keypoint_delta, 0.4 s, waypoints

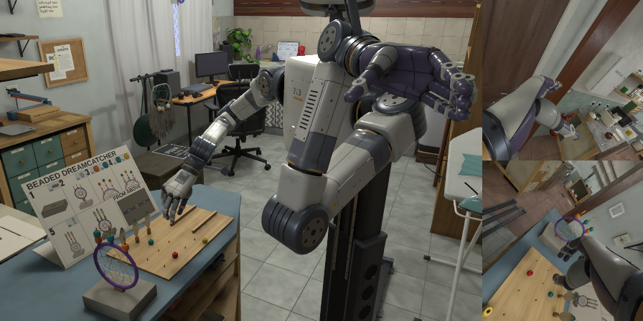R -211 609 1014, -28 96 -1, -42 -13 -90, 36, tips 15 21 125, 24 73 125, 6 72 125, -10 40 66, -22 39 59. L 189 98 429, -38 29 -88, -89 13 43, 96, tips 15 12 123, 21 -106 124, 4 -106 125, -13 -107 122, -28 -104 102. Base. Camera 1620, 0 39 92, 100 1 0

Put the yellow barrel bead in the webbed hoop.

R583617573500499511492499504t500499500i499500501l500500500 L500500500500500500500500500 B500500500
